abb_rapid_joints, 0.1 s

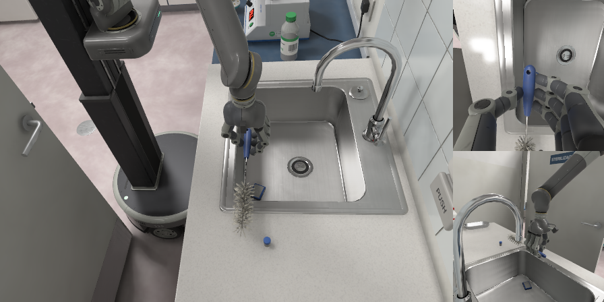R joints 26 43 -21 99 11 50 -72, 483 -370 72, 1 3 -100, 100 -3 0, 19, tips 0 -21 175, 30 20 177, 0 21 177, -30 18 178. Torso joints 887. Camera 536 -997 864, -11 60 -80, 99 6 -10
MoveAbsJ [25.8,43.5,-21.3,99.0,10.7,50.3,-71.6], vmax, fine, tool0;
g_MoveTo 18.8;
Set_thumb [0.0,-21.4,175.2];
Set_index [30.3,20.1,177.4];
Set_middle [0.0,20.6,177.1];
Set_ring [-30.3,18.0,177.7];
Set_torso [886.9];

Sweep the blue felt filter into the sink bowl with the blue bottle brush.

MoveAbsJ [30.3,43.4,-19.7,97.2,7.2,51.9,-80.3], vmax, fine, tool0;
g_MoveTo 4.0;
Set_thumb [0.0,-0.8,166.2];
Set_index [30.3,7.4,172.6];
Set_middle [0.0,13.7,175.1];
Set_ring [-30.3,5.1,172.8];
